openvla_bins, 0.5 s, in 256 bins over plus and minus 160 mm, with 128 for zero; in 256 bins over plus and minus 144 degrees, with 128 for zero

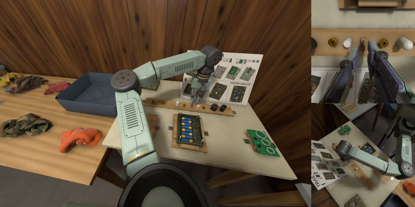R 228 -26 608, 0 70 71, -99 -12 12, 17. Base. Camera 490, 0 -70 -71

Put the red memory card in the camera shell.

128 132 133 128 128 128 35 128 128 128
